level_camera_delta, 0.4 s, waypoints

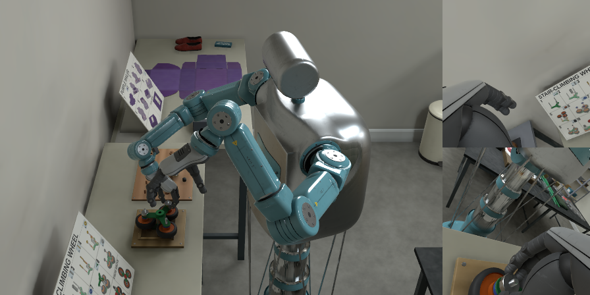R -185 1357 1583, -1 100 1, 82 1 -57, 21, tips 15 28 124, 24 63 125, 7 64 125. L -95 845 1016, 0 100 0, 96 0 29, 96, tips 15 12 123, 21 -106 124, 4 -106 125. Base. Camera 1437, 0 58 82, 100 0 0

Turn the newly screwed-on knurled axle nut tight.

R500500500500599500483t502518495i499491497m499492497 L500500500 B500500500
